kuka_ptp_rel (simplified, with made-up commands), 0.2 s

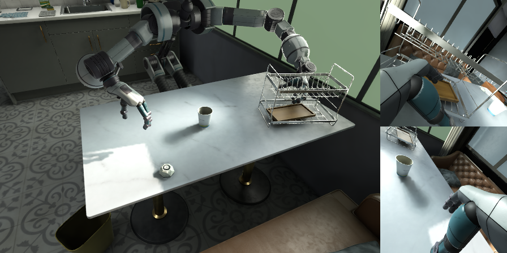R joints 49 65 17 93 80 -86 -25, 662 -650 882, 0 -1 -100, 92 40 0, 98, tips 21 -1 153, 30 117 155, 6 117 155. L joints 129 42 -121 71 20 44 138, 889 133 837, -29 -88 -37, -93 35 -9, 119, tips 21 13 152, 30 -127 154, 6 -131 155. Torso joints 277. Camera 1385 -940 1436, -61 49 -62, 62 78 1

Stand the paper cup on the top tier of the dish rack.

R: PTP_REL {A1 3.30, A2 -0.40, A3 -4.57, A4 3.62, A5 -0.78, A6 0.60, A7 4.44}
L: PTP_REL {A1 2.48, A2 4.53, A3 -1.38, A4 5.44, A5 -2.67, A6 0.58, A7 -0.21}
